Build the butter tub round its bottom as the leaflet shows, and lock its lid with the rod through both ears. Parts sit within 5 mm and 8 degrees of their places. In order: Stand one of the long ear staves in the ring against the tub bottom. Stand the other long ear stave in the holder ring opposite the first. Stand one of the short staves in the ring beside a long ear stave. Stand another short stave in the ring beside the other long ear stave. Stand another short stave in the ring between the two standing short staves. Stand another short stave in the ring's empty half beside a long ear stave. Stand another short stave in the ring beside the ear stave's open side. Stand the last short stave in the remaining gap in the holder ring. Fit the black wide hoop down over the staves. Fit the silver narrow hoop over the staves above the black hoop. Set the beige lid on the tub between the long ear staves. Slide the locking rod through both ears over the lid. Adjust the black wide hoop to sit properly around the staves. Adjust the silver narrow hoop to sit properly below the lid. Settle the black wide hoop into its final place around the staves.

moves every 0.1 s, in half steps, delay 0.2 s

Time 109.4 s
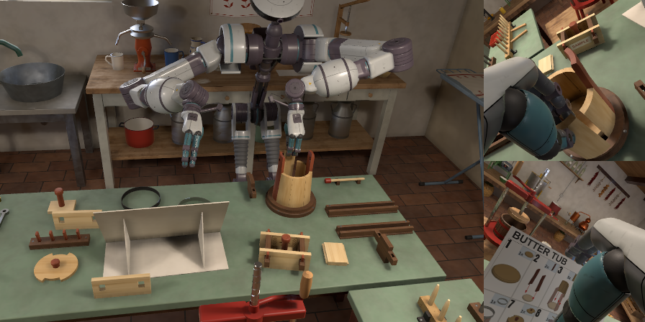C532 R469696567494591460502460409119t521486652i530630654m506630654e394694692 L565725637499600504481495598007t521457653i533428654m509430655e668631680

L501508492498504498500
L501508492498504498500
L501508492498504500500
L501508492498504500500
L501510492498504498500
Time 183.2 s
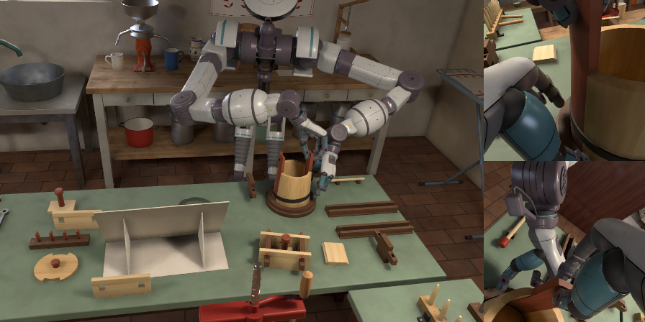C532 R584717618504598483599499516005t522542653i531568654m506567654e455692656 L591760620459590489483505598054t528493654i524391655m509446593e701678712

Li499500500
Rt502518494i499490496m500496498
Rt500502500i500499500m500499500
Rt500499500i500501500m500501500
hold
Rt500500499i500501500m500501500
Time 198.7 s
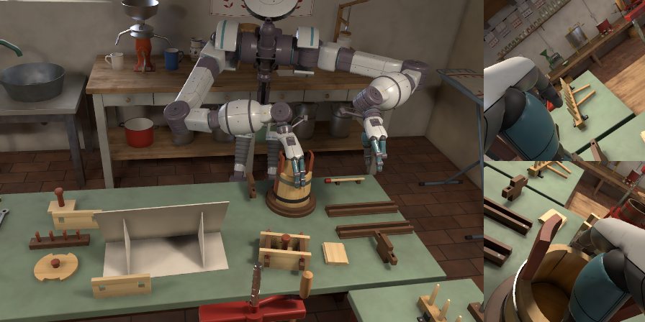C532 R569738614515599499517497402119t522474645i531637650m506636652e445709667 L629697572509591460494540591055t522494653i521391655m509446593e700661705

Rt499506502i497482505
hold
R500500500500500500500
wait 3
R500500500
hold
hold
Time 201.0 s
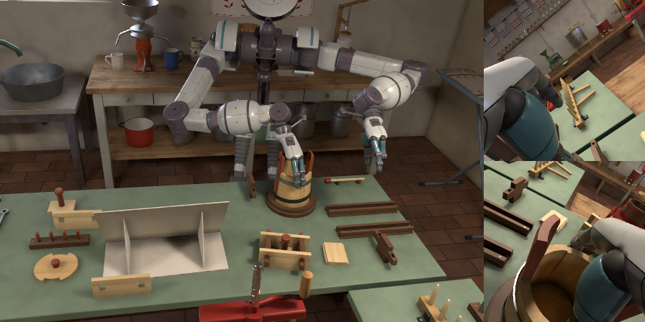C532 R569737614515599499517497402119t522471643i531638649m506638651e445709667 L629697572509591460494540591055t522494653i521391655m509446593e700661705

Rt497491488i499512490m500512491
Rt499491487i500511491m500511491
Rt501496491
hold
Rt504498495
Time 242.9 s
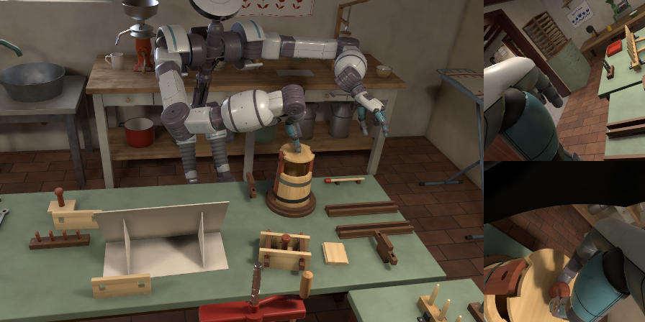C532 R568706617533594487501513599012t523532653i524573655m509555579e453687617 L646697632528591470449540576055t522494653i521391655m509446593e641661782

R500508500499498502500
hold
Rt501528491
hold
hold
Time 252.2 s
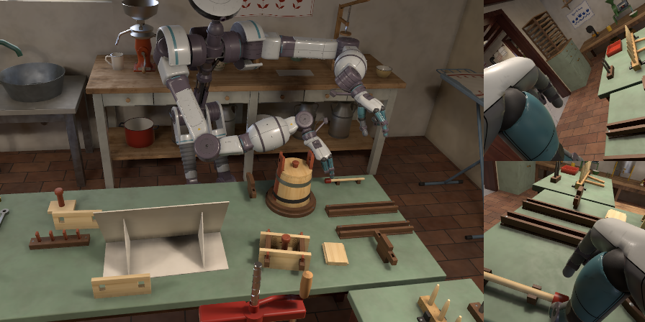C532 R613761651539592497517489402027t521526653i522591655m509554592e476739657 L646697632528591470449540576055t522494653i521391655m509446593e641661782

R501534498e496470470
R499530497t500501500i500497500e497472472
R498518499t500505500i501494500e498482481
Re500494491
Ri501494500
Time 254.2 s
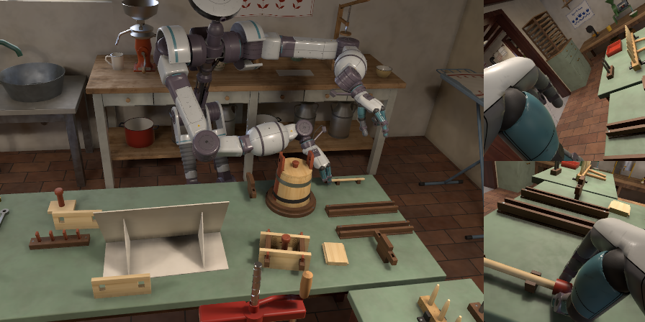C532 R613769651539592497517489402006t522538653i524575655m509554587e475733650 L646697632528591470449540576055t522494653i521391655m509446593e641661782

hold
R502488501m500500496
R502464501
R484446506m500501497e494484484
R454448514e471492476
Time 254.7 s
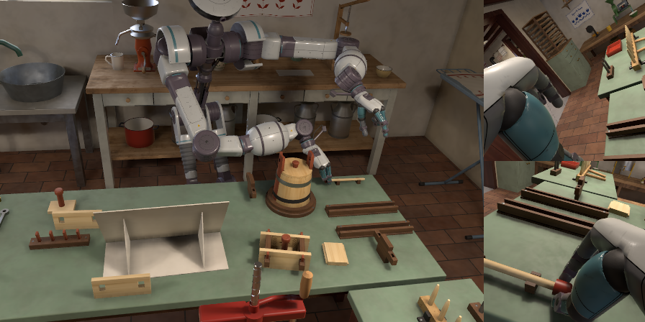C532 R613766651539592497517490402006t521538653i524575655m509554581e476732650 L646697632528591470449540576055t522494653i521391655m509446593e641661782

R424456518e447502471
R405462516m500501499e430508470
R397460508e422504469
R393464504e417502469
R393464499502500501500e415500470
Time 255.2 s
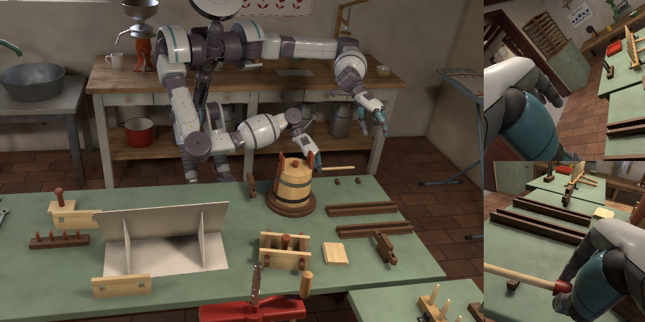C532 R595754654539592496517489402007t521538653i524575655m509556579e463732643 L645696632528591470449540576055t522494653i521391655m509446593e641661782

R391464492e413496469
R391462488e412492471
R393464484e410490472
R393462480e408484476
R395464474e403480478
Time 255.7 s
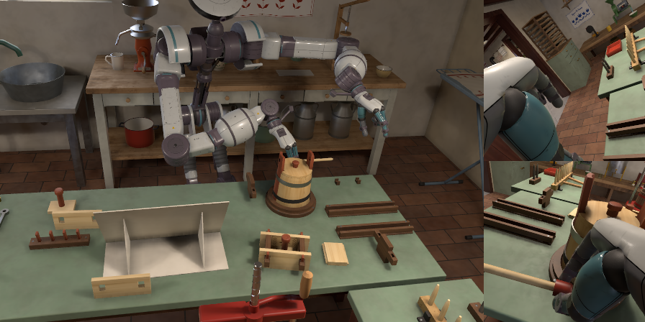C532 R571745653540592497517489402007t521538653i524575655m509556579e445731637 L646697632528591470449540576055t522494653i521391655m509446593e641661782

R394464472e400476478
R396464468e396474481
R397464462e390468485
R399462456e386462490
R400466454e382458493
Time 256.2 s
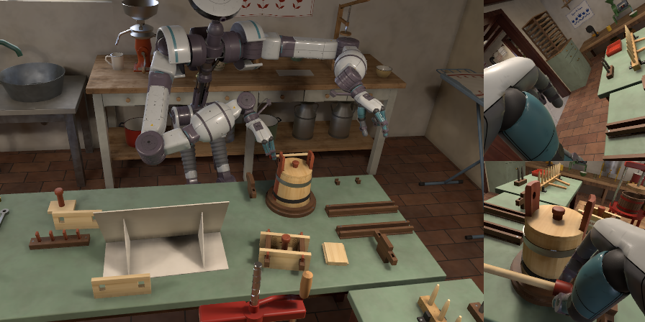C532 R542735645540592497518489402007t521538653i524575655m509556579e415725631 L646697632528591470449540576055t522494653i521391655m509446593e641661782

R402466451e382454499
R407466444t506534486i506467485e379448504
R409464439e379442511
R414468432e382440517
R420468426e390438520
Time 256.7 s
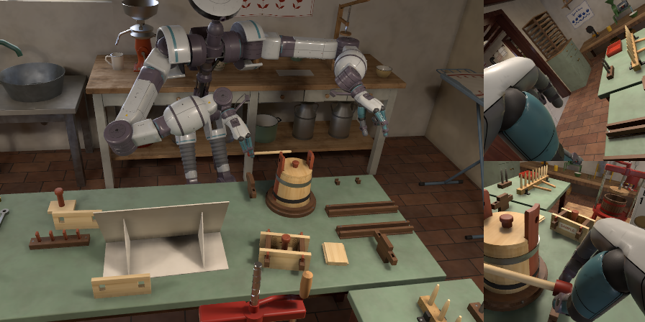C532 R521727634539592497518489402007t521538653i524575655m509556579e391716630 L645696632528591470449540576055t522494653i521391655m509446593e641661782

R431472416e402440521
R441476407t508533487i505466484e419446523
R464482406e447458515
R486488415500500500500
R501498439
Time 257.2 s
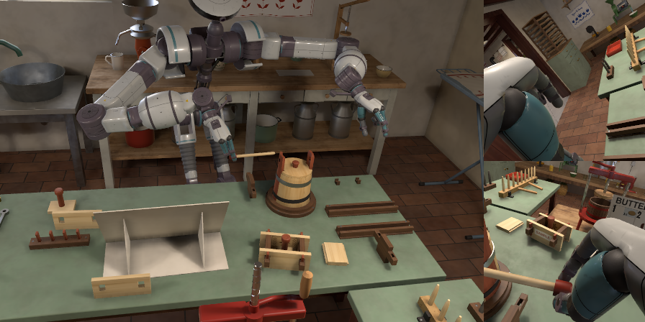C532 R502720611539592497518490402007t521538653i524575655m509556579e363699636 L645696632528591470449540576055t522494653i521391655m509446593e641661782

R505500469
hold
hold
hold
hold
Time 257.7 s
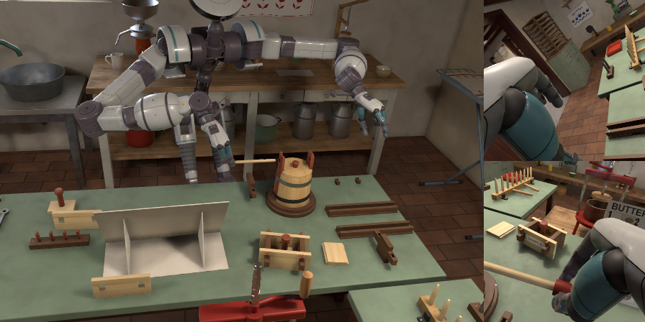C532 R503719603539592497518490402007t522538653i524575655m509556579e363698635 L646697632528591470449540576055t522494653i521391655m509446593e641661782

hold
R503500499
R506500501
R510500502501502498500
R512500503
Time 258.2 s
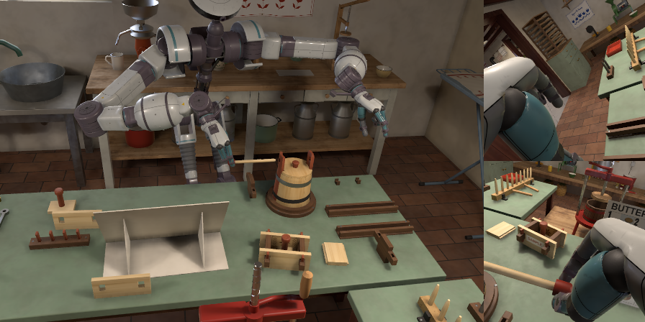C532 R503719604539592497518490402007t522538653i524575655m509556579e363698635 L646697632528591470449540576055t522494653i521391655m509446593e641661782

R514500502
R514500502499502497500
R513502501
R512502503
R513500501i507467485
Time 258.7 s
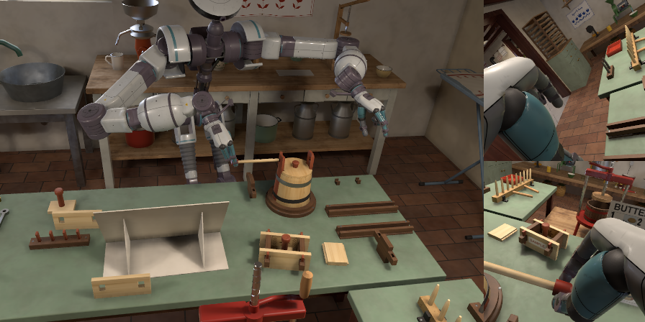C532 R506719604540591497516489402007t522538653i524575655m509556579e367700634 L646697632528591470449540576055t522494653i521391655m509446593e641661782

R512498503
R510500502
R506500501
hold
hold
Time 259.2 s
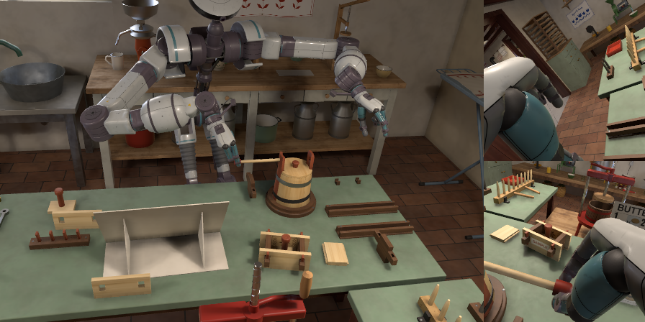C532 R509720605541591497516489402007t522538653i524575655m509556579e370702633 L646697632528591470449540576055t522494653i521391655m509446593e641661782

hold
R518500504
R538500508
R552500511e557512476
R553500509
R554500507
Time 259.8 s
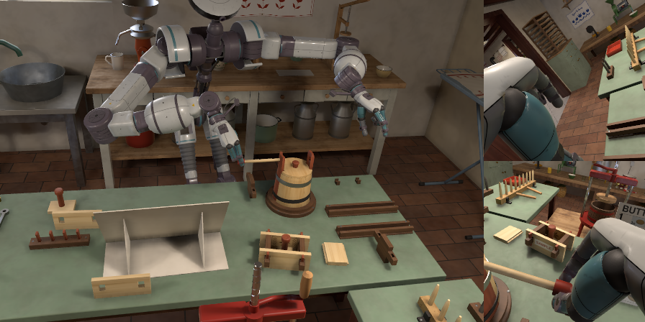C532 R514719606541591497516489402007t522538653i524575655m509556579e374703631 L645697632528591470449540576055t522494653i521391655m509446593e641661782

R553498509
R552500511
R552502511
R549500509e553506485
R541500506e545500488
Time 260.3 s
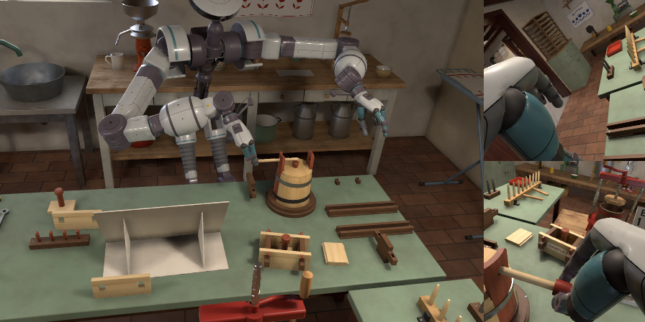C532 R528720608540591497516489402007t522538653i524575655m509556579e392708626 L645697632528591470449540576055t522494653i521391655m509446593e641661782

R524498505
hold
hold
R498500499
hold
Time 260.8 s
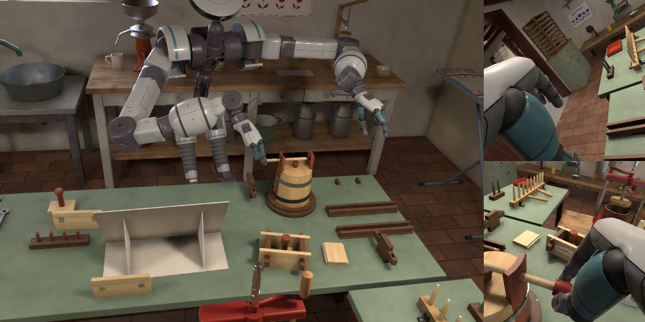C532 R534720609540591497516489402007t522538653i524575655m509556579e398708624 L646697632528591470449540576055t522494653i521391655m509446593e641661782

hold
R504500500
R508500502
R510500502
R510500502
R513500501500498500500
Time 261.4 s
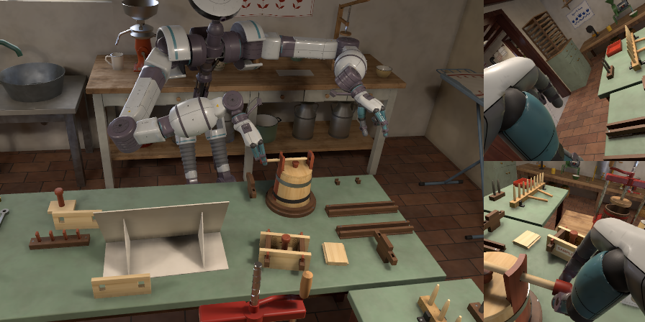C532 R535720609541591497516489402007t522538653i524575655m509556579e399708624 L645697632528591470449540576055t522494653i521391655m509446593e641661782

R513500501
R513500501
R513500501
R514500502
R510500502
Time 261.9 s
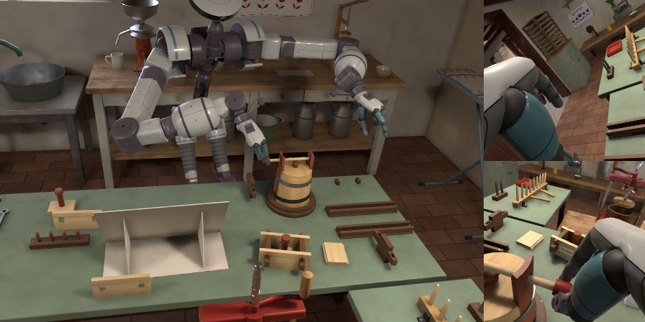C532 R537720610540591497517489402007t522538653i524575655m509556579e401709624 L646697632528591470449540576055t522494653i521391655m509446593e641661782

R505500502
hold
hold
R510498502
R519498502
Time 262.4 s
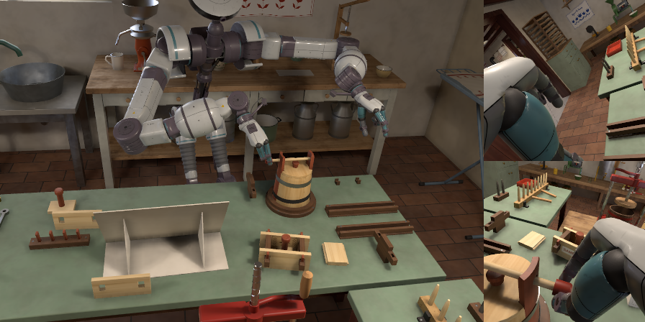C532 R539720610540591497517489402007t522538653i524575655m509556579e403709623 L646697632528591470449540576055t522494653i521391655m509446593e641661782

R527500504
R525502503
R524500505
R520498505e522496495
R512500503
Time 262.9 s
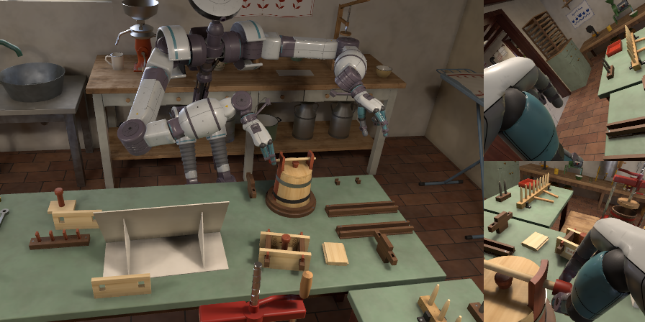C532 R544720611540591497517489402007t522538653i524575655m509556579e408710623 L646697632528591470449540576055t522494653i521391655m509446593e641661782

hold
hold
R500500500
hold
Rt503518495i503483494
Rt500501500i500499500
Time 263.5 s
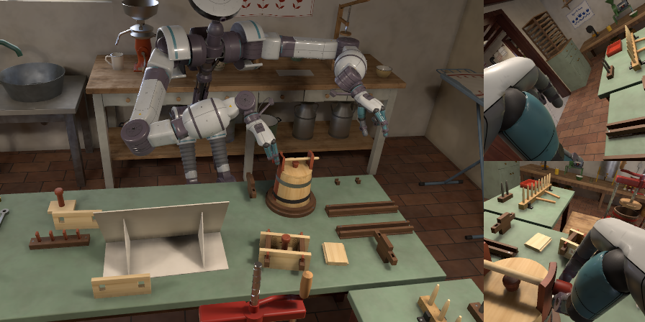C532 R547720611541591497517489402007t522538653i524575655m509556579e411710622 L645697632528591470449540576055t522494653i521391655m509446593e641661782

Rt500499500i500501500
hold
Rt500500499i500500499
Rt501500500i500500499
Rt500496500i499504500m500500501
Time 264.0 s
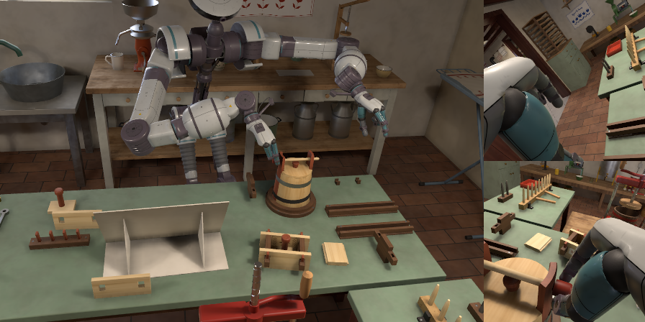C532 R547720611541591497517489402011t522535653i524577655m509556579e411710622 L645697632528591470449540576055t522494653i521391655m509446593e641661782

Rt500493500i499510500m500501504
Rt500490500i499513500m500500506
Ri499510500m500499510
Rt500496500i499505500m500498509
Rm500499506
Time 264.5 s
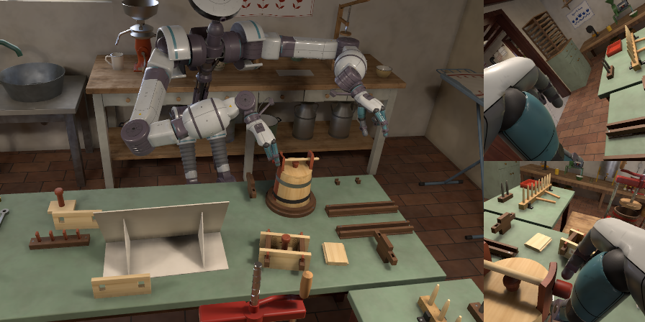C532 R547720611541591497517489402024t522527653i522588655m509556584e411710622 L646697632528591470449540576055t522494653i521391655m509446593e641661782

hold
Rm500500502
R490496498t500501500
R469492495
R450480490
R439468490
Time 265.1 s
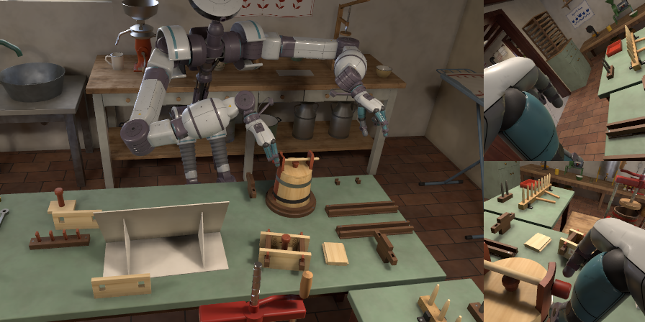C532 R544719611540591497517489402027t522526653i522591655m509554592e409710622 L646697632528591470449540576055t522494653i521391655m509446593e641661782

R432452489e439466499
R429444487e433458498
R423438485e429454501
R422438484e429456505
R427442486e435458508
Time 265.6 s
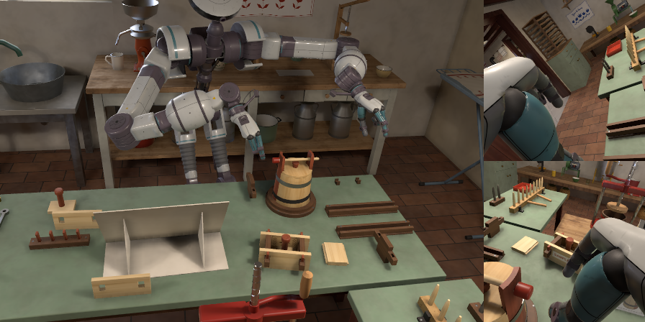C532 R529709608541591497517489402026t522526653i522591655m509554592e396704623 L645697632528591470449540576055t522494653i521391655m509446593e641661782

R441450490
R460466495
R482484496
hold
hold
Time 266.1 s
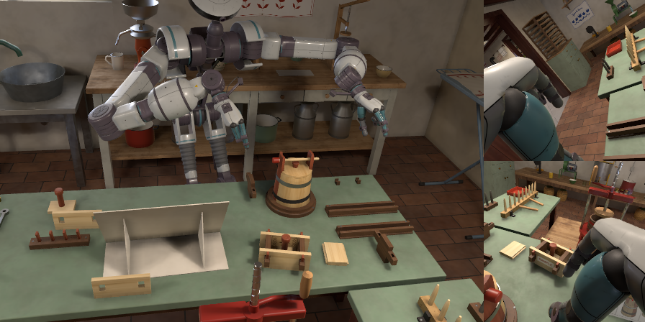C532 R514697606541591497517489402026t522526653i522591655m509554592e381695624 L645697632528591470449540576055t522494653i521391655m509446593e641661782

hold
L490520502497516501500
L481542502496532500500
L476564504495546502500
L474570504492552503500
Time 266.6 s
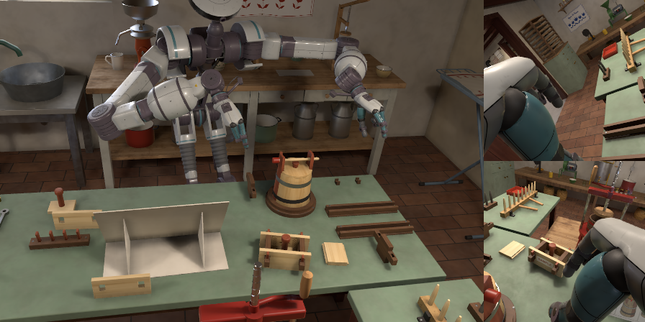C532 R514697605541591497517489402026t522526653i522591655m509554592e381695624 L644701632525591467457541580055t522494653i521391655m509446593e641662785

L472578503493556506500
L472574503492554507500
L478554499493542506500e499492506
L487534499494528504500e501486498
L489522499496520505500
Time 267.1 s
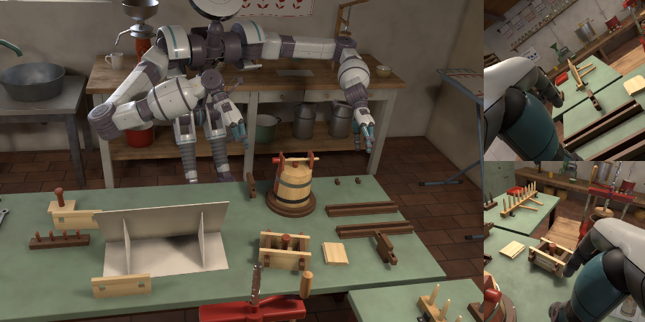C532 R515697606541591497517489402026t522526653i522591655m509554592e381695624 L636718632505590456492544589055t522494653i521391655m509446593e640664792

L490524502498518504500
L491524500498518504500
L494522499498516504500
L494526499499516502500
L490528498499520502500
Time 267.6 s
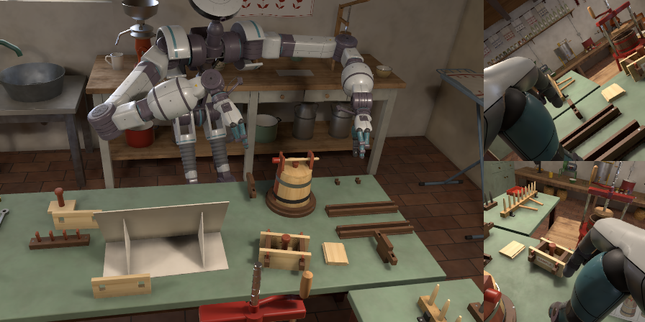C532 R515697606541591497517489402026t522526653i522591655m509554592e381695624 L634722632496589454504546588055t522494653i521391655m509446593e640662791

L489532499499522502500
L489530499498522504500
L489528499498522504500
L484540497498530505500
L476558495498542505500
